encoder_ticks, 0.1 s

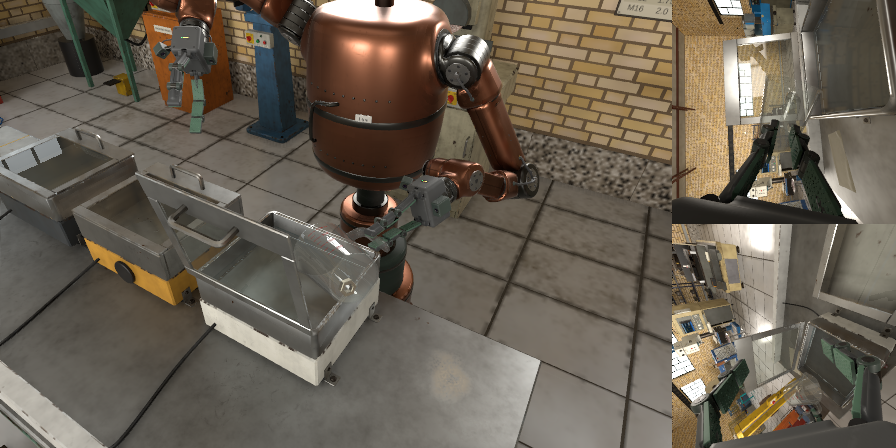R joints 132 82 -120 117 -85 31 -58, 577 -157 1319, 67 38 -64, -56 -32 -77, 118. L joints -13 31 -7 141 17 -36 87, 524 277 1146, 94 -32 -13, -2 32 -95, 21. Torso joints 520. Camera 1167 569 1730, -67 -41 -62, -52 85 0
3550,2986,679,3378,1078,2398,1392,118,1900,2405,1972,3658,2241,1635,3040,21,520

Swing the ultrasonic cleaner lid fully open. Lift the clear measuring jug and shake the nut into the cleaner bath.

3548,2987,679,3377,1080,2398,1388,138,1894,2416,1959,3647,2219,1670,2997,0,520
